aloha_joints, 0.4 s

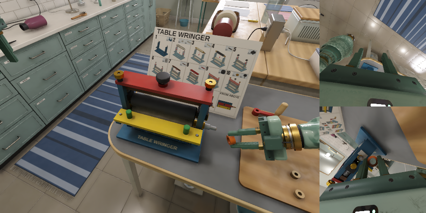R joints 84 70 -98 109 -46 40 27, 467 -185 88, 16 86 -49, -59 -31 -74, 27. L joints 141 64 -117 83 -121 127 -117, 496 463 286, -1 1 -100, 100 5 0, 54. Torso joints 261. Base. Head 7 45. Camera 179 9 498, 70 8 -71, 12 -99 0
[2.454, 1.121, -2.041, 1.442, -2.105, 2.221, -2.035, 0.49, 1.471, 1.214, -1.715, 1.905, -0.810, 0.700, 0.477, 0.25, 0.261, 0.000, 0.000, 0.000, 0.117, 0.791]

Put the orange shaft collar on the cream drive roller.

[2.454, 1.121, -2.041, 1.442, -2.106, 2.221, -2.034, 0.49, 1.126, 1.261, -1.471, 2.084, -0.418, 0.143, 0.499, 0.00, 0.261, 0.000, 0.000, 0.000, 0.118, 0.791]
